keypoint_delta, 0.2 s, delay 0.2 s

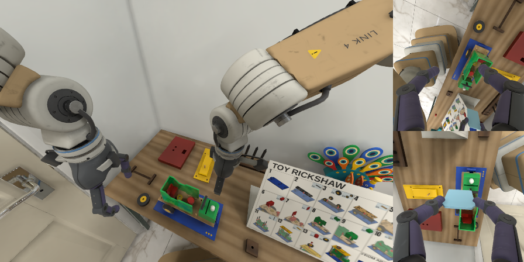R 78 369 205, 5 100 9, -39 10 -92, 46, tips 0 -31 146, 0 32 146. L -182 316 146, 1 100 1, -4 -1 100, 65, tips 0 42 146, 0 -40 147. Base. Head -7 41. Camera 1411, 0 66 75, 100 0 0

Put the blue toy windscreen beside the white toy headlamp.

R469592482492501485504498512t500524492i500464487 L500500500499500504499500495t500500500i500500500 B500500500 E500500
